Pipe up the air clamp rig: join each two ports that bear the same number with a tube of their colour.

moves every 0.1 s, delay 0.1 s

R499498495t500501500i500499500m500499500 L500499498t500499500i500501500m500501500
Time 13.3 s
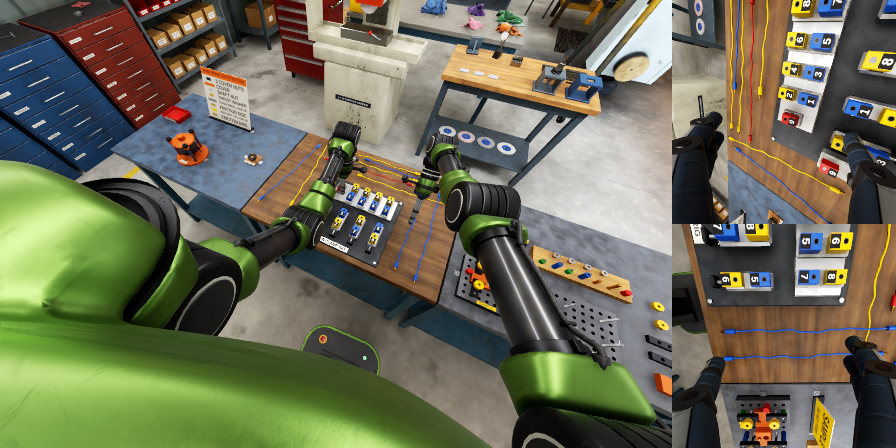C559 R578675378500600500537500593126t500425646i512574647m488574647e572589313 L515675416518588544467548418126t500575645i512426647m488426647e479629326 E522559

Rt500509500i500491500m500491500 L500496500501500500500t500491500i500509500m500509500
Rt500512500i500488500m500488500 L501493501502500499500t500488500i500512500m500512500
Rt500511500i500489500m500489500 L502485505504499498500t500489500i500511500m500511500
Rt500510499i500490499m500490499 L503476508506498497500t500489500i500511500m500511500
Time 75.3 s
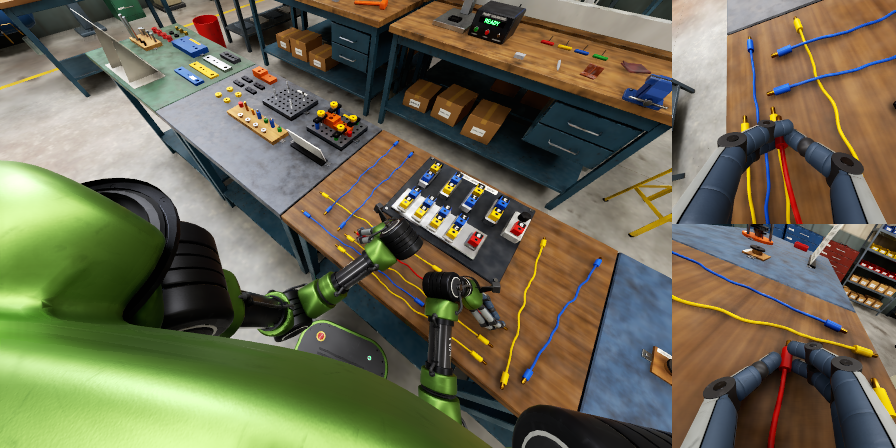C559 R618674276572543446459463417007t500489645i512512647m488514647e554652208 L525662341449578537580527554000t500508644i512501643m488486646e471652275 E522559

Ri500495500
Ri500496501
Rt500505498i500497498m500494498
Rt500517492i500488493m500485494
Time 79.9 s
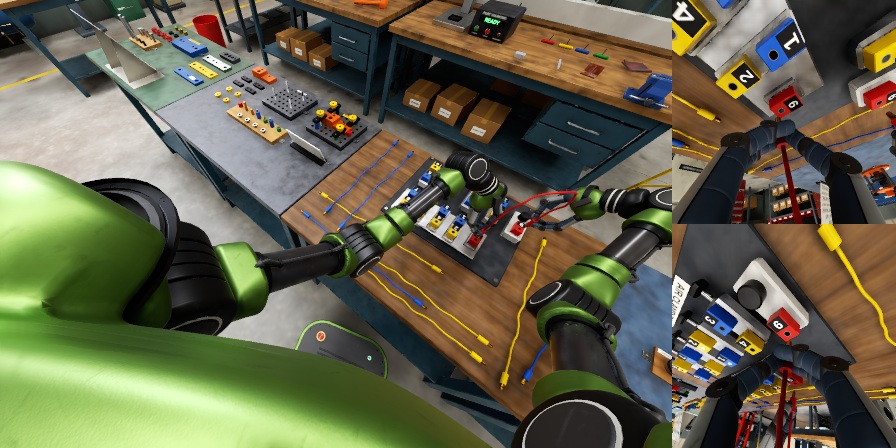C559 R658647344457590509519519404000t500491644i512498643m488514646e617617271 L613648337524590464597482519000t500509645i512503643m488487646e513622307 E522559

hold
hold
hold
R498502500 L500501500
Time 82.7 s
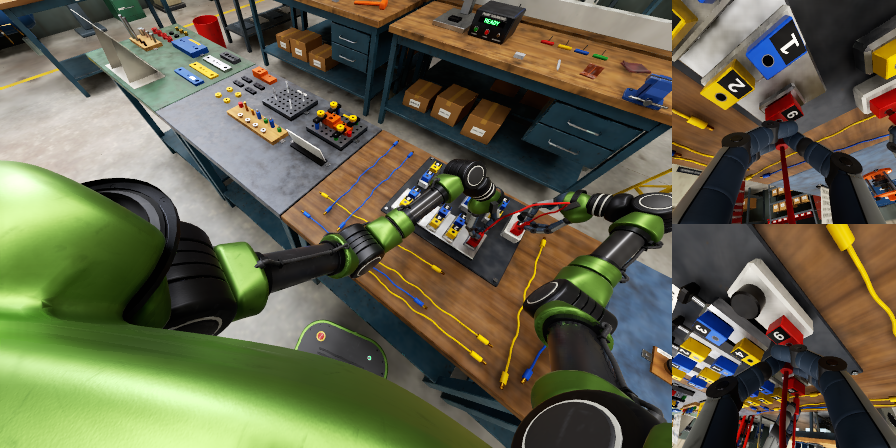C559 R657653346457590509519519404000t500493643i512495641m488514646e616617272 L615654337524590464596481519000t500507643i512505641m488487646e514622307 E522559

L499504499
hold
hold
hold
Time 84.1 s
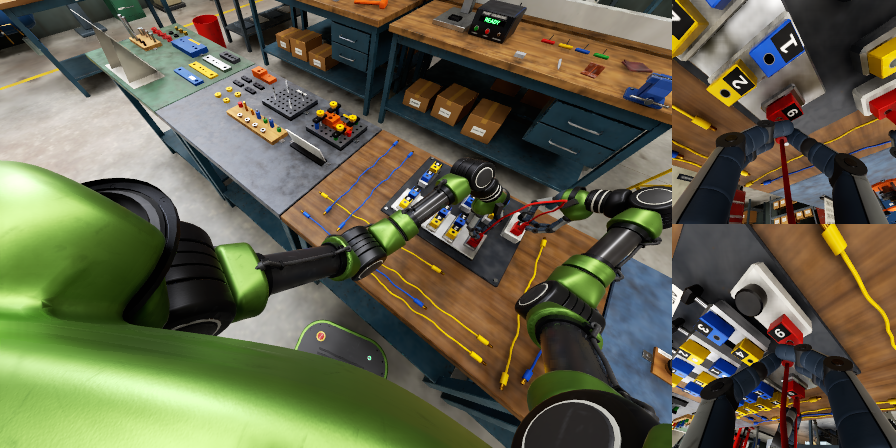C559 R656651345467594507521515403004t500488644i512500642m488519647e613620271 L615651336519594471597485517003t500512644i512501642m488482646e514622305 E522559

Rt500496502i500512504m500497500 Lt500504501i500487504m500503501
Ri500509503 Li500490503
Rt500498501 Lt500502501i500494502
Ri500503501 Li500496501
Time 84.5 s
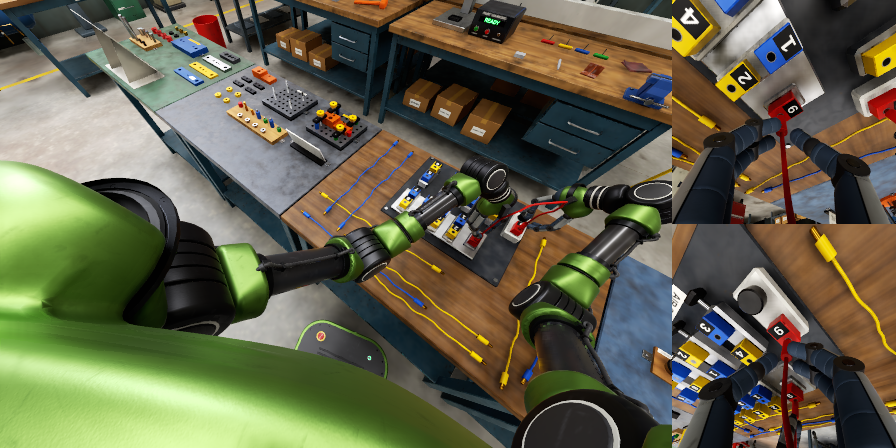C559 R656650345473596506522512403013t500485645i512513646m488516647e611622271 L615650336515596477598488517012t500515645i512487646m488484647e516621303 E522559

R498499499t500499500
Rt500505500i500496501m500495500 Lt500495500i500504501m500506500
R499500499i500496500 L499500499i500504501
R499500499t500505500i500495500m500495500 Lt500495500i500505500m500506500
Rt500505500i500494500m500495500 Lt500495500i500506500m500506500
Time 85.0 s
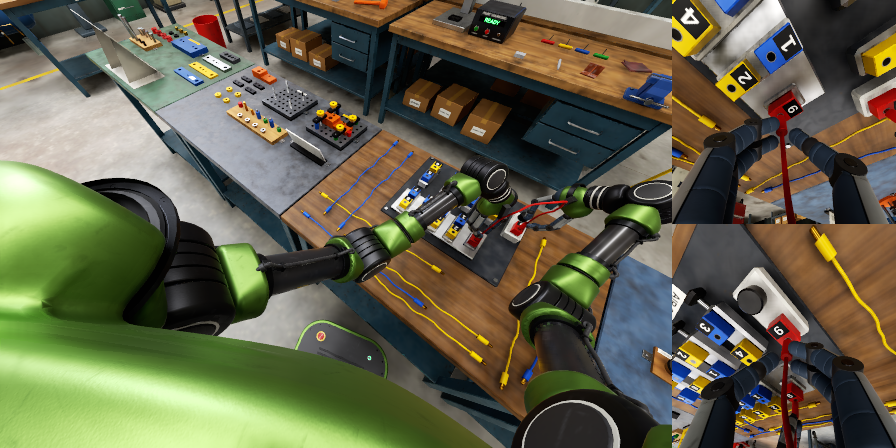C559 R656650345473596506522512403008t500487646i512512647m488513647e611622271 L615650336515596477598488517008t500513645i512488647m488488647e516621303 E522559

Rt500505500i500495500m500495500 Lt500495500i500506500m500506500
Rt500505500i500494500m500494500 Lt500495500i500506500m500506499
R499500499t500505500i500494500m500497500 L499500500t500495500i500506500m500501499
R499502499t500506500i500494500m500499499 L499502500t500494500i500506500
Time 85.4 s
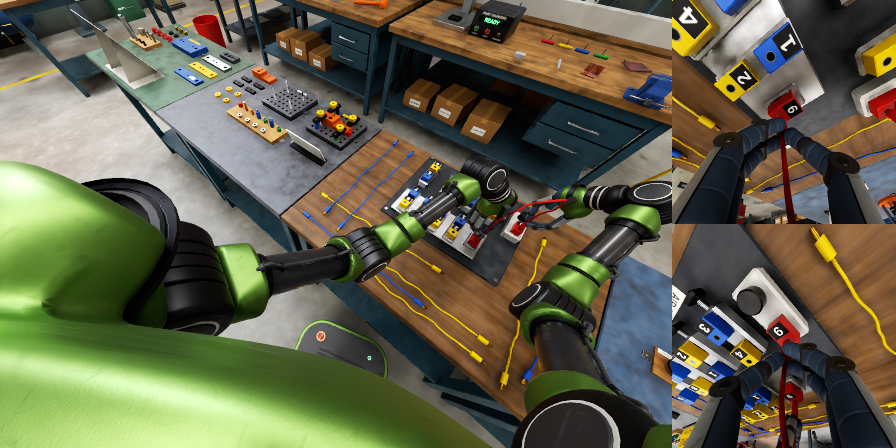C559 R656650345473596505522512403000t500492646i512507647m488509647e611622271 L615650336515596477598488517000t500509646i512493647m488492648e516620303 E522559

R499505499t500507497i500496498m500493497 L498505500t500494500
R498509499t500510495i500493497m500489496 L498508499t500488494i500509495m500514495
R498512499t500507496i500495497m500490497 L498512499t500486492i500512494m500517494
R499515500t500508497m500489497 L499515499t500491495i500508496m500514496
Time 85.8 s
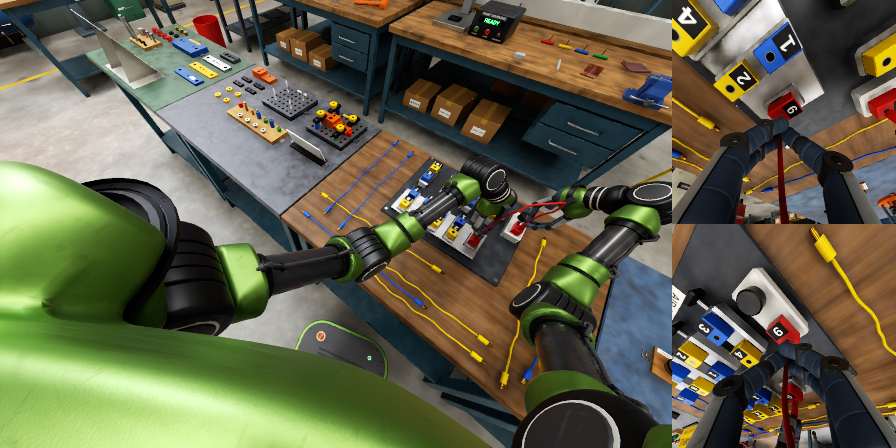C559 R657650345473596506522512403000t500494646i512503647m488510648e612622272 L615650336516596477598488517000t500505646i512497648m488490648e517620304 E522559

R499518500t500508497i500495498 L499518500
R499520501t500509496i500494497m500488496 L499521501t500490495i500507496m500513495
R499524501 L499524501t500489495i500508496m500513495
R499526501499500500500t500511495i500493497m500487495 L499526501
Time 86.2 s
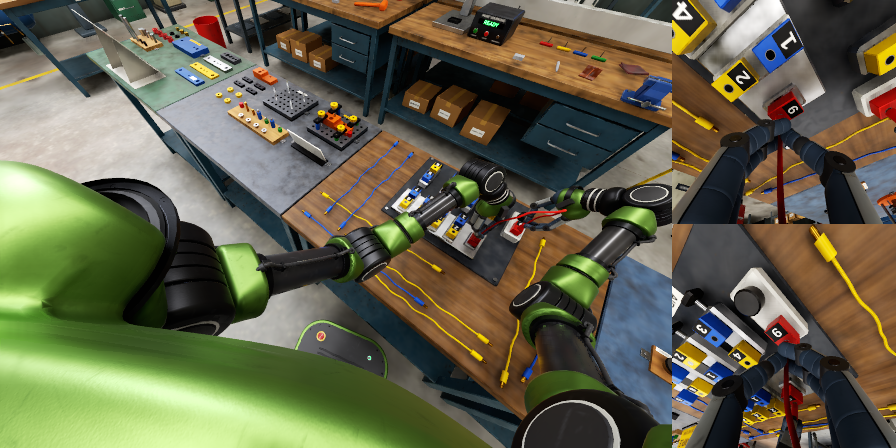C559 R658651346473596506522513403000t500495645i512502646m488510648e613622273 L616651337517596477598487516000t500505645i512499646m488492648e518621305 E522559

R499525499 L498525501t500487494i500508496m500514494
Rt500513495i500493497m500486495
R499525500t500514494i500492496 Lt500485493i500509496m500515494
hold
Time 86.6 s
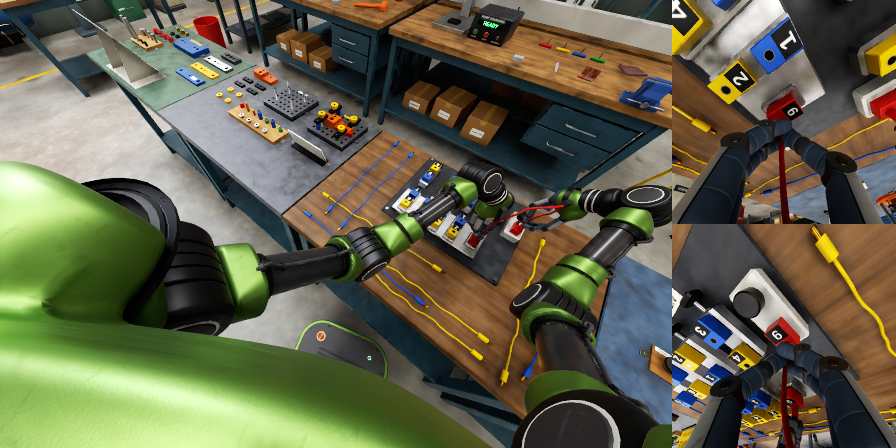C559 R659653347474596507522513403000t500494645i512501646m488509647e614622274 L617652338518596477598486517000t500506645i512500646m488494647e519621306 E522559

Rt500515493i500491495m500484494 Lt500483492i500510495m500516493
hold
Rt500517492i500491495 Lt500482491i500511494m500517492
R499522500m500483494 L498522501
R499510500499500500500t500510496i500498498m500490496 L498510500500500501500t500490495i500504497m500510495
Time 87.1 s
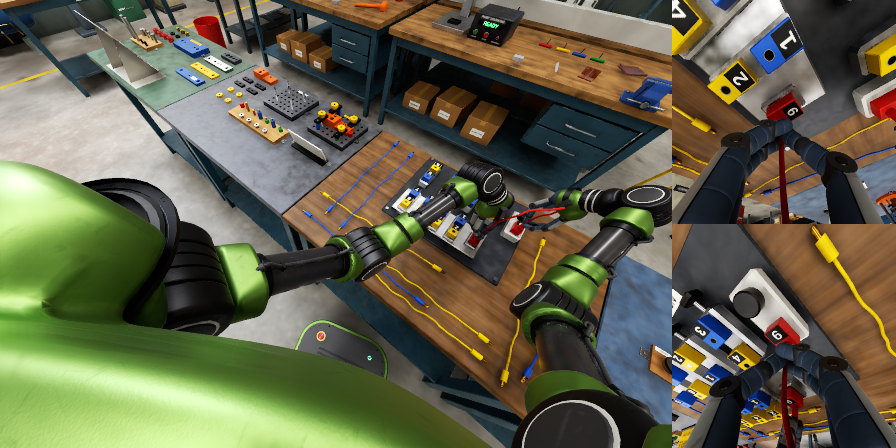C559 R659652347474596507522513403000t500494645i512500645m488509647e614622274 L617652338518596477598486517000t500505645i512500646m488494647e519621306 E522559

R498498499500500500500t500496500i500510501m500502499 L498498499500500500500t500504499i500490500m500497498
R498495499t500486501i500518502m500510500 L498496499t500514501i500481501m500488499
Rt500484501i500517502m500511500 L498495499t500516502i500480502m500486500
Rt500485501i500512501m500512500 Lt500514502i500481503m500485501
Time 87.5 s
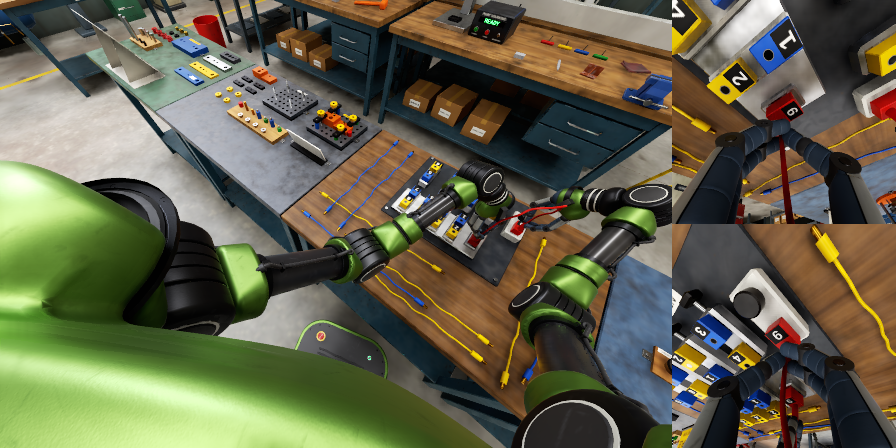C559 R657652345473596506522512403002t500490644i512508646m488511646e611622271 L615652336518596477598486517000t500509644i512495644m488491646e516622303 E522559

R496494497t500495500m500506500 L496495498t500506501i500492501m500491501
R500492498m500502500 L496493500t500501500i500498500m500498500
R505488498m500499500 L495488504
R513478497500500499500t500501500 L492477511i500501500m500502500
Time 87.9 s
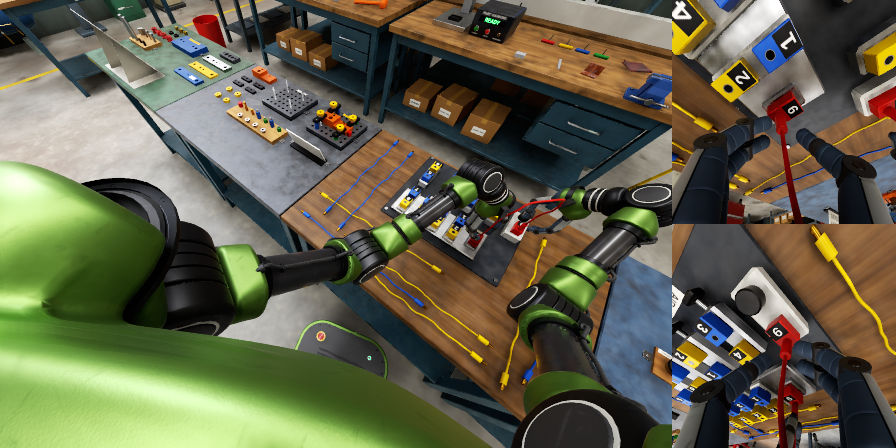C559 R656651344473596507522513403025t500478645i512519647m488521646e611623270 L615651335518596477598486517026t500522646i512479647m488478647e515622303 E522559

R518467492 L485468516502500501500
R520462479497503496500 L471462519506499505500
R518463463495505492500 L456464518511498510500
R509476443492509488500 L441475513518496516500
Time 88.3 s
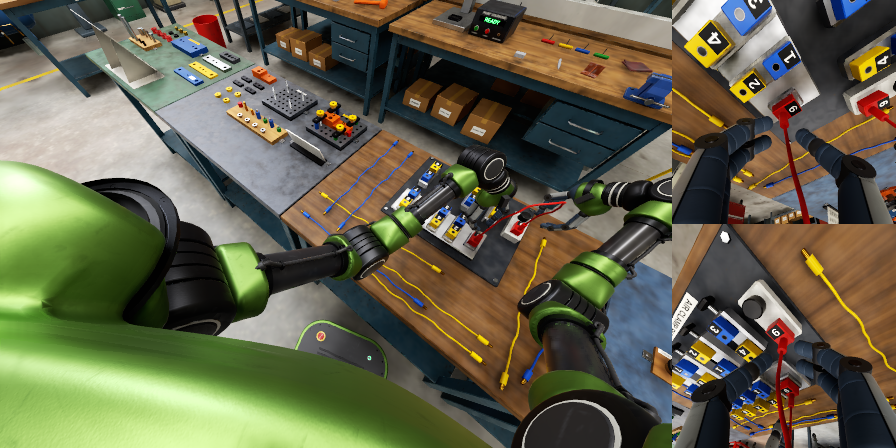C559 R660644343474596507522513403024t500479645i512520647m488520646e614619271 L612643339517596478598486516025t500521646i512480647m488479647e515621305 E522559

R499490429490511484500 L430489507523494520500
R489506420489512482500 L423503502526493523500
R483514417488512480500 L419511499527493524500
R478520417489511480500 L418516496526494524500
